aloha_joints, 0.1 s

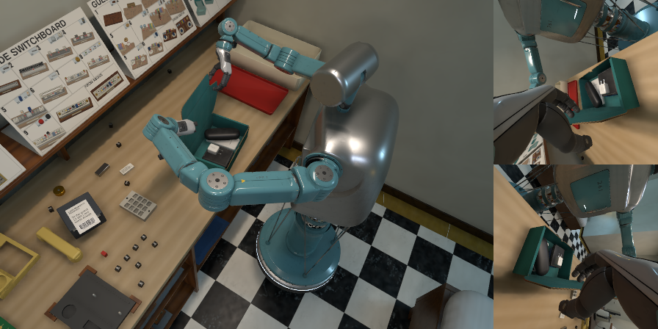R joints 79 23 -35 59 95 -103 -120, 595 -147 1039, 41 43 -80, -77 64 -5, 50, tips 15 14 124, 21 80 125, 4 79 125. L joints 106 39 -98 71 141 -68 -125, 590 147 1040, 48 -38 -79, 67 74 5, 49, tips 15 -15 124, 21 -79 125, 4 -79 125. Torso joints 283. Base. Camera 119 851 2017, 16 -56 -81, -92 -38 8
[1.849, 0.686, -1.707, 1.240, 2.464, -1.179, -2.177, 0.51, 0.015, -0.015, 0.124, 0.021, -0.079, 0.125, 0.004, -0.079, 0.125, 1.371, 0.399, -0.616, 1.030, 1.664, -1.789, -2.096, 0.52, 0.015, 0.014, 0.124, 0.021, 0.080, 0.125, 0.004, 0.079, 0.125, 0.283, 0.000, 0.000, 0.000]

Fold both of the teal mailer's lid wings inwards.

[1.803, 0.702, -1.705, 1.274, 2.438, -1.125, -2.179, 0.51, 0.015, -0.016, 0.124, 0.021, -0.079, 0.125, 0.004, -0.080, 0.125, 1.317, 0.407, -0.616, 1.056, 1.648, -1.755, -2.114, 0.52, 0.015, 0.014, 0.124, 0.021, 0.080, 0.125, 0.004, 0.079, 0.125, 0.283, 0.000, 0.000, 0.000]
